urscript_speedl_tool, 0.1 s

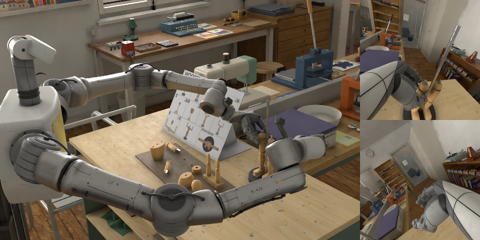R 351 658 1288, 0 39 92, 100 -1 0, 39, tips 14 23 134, 26 78 136, 7 78 135, -11 43 71. L 264 783 1557, 40 70 -60, -82 -2 -57, 21, tips 15 -31 134, 25 -69 135, 7 -69 135, -11 -47 60. Base. Camera 939, -2 40 91, 100 5 0

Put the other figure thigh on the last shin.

speedl(in_tool([0.000, 0.000, 0.000, 0.00, 0.00, 0.00]), a=5) # right
rq_move(160) # right
set_thumb([0.000, 0.000, 0.000]) # right
set_index([0.000, 0.000, 0.000]) # right
set_middle([0.000, 0.000, 0.000]) # right
set_ring([0.000, 0.000, 0.000]) # right
speedl(in_tool([-0.012, 0.003, 0.010, 0.00, 0.00, 0.00]), a=5) # left
rq_move(238) # left
set_thumb([0.000, 0.000, 0.000]) # left
set_index([0.000, 0.000, 0.000]) # left
set_middle([0.000, 0.000, 0.000]) # left
set_ring([0.000, 0.000, 0.000]) # left
set_base([0.000, 0.000, 0.00])
